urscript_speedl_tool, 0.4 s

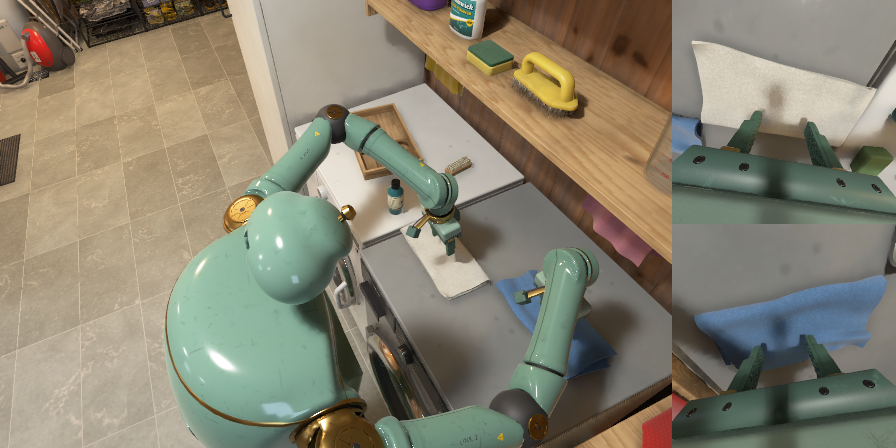R 399 920 463, 16 98 6, -36 0 93, 58. L 186 922 685, 15 99 6, -37 0 93, 60. Base. Camera 1831, -8 77 64, 99 10 0

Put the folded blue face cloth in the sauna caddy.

speedl(in_tool([-0.013, 0.008, 0.085, 0.00, 0.01, 0.04]), a=5) # right
rq_move(120) # right
speedl(in_tool([0.017, 0.000, 0.080, 0.00, 0.00, 0.01]), a=5) # left
rq_move(116) # left
set_base([0.000, 0.000, 0.000])
